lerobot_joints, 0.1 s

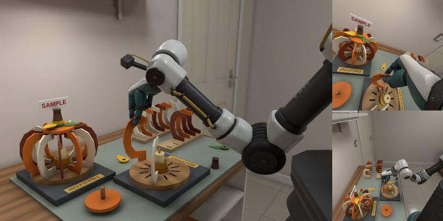R joints 21 19 113 -6 -99 49, 494 -380 204, 18 6 -98, 64 -77 7, 0, tips 15 39 124, 16 54 126, 6 44 65, -10 42 58, -21 41 53. Torso joints 449. Base. Camera 279 320 422, 17 -95 -25, -98 -17 1
{"j1.pos": 21.1, "j2.pos": 19.2, "j3.pos": 112.6, "j4.pos": -5.9, "j5.pos": -99.5, "j6.pos": 49.3, "grip.pos": 0, "thumb_x.pos": 15.0, "thumb_y.pos": 38.8, "thumb_z.pos": 124.3, "index_x.pos": 16.2, "index_y.pos": 54.4, "index_z.pos": 125.8, "middle_x.pos": 6.4, "middle_y.pos": 44.2, "middle_z.pos": 65.1, "ring_x.pos": -9.8, "ring_y.pos": 42.1, "ring_z.pos": 58.2, "little_x.pos": -21.4, "little_y.pos": 41.3, "little_z.pos": 52.9, "t1.pos": 449.5, "forward.pos": 0.0, "left.pos": 0.0, "turn_left.pos": 0.0}

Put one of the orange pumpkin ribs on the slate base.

{"j1.pos": 18.2, "j2.pos": 16.5, "j3.pos": 117.6, "j4.pos": -3.7, "j5.pos": -98.8, "j6.pos": 42.9, "grip.pos": 0, "thumb_x.pos": 15.9, "thumb_y.pos": 46.9, "thumb_z.pos": 121.7, "index_x.pos": 17.6, "index_y.pos": 47.8, "index_z.pos": 123.1, "middle_x.pos": 6.3, "middle_y.pos": 44.1, "middle_z.pos": 64.9, "ring_x.pos": -9.9, "ring_y.pos": 41.8, "ring_z.pos": 58.4, "little_x.pos": -21.1, "little_y.pos": 41.4, "little_z.pos": 52.8, "t1.pos": 449.5, "forward.pos": 0.1, "left.pos": 0.1, "turn_left.pos": 0.0}
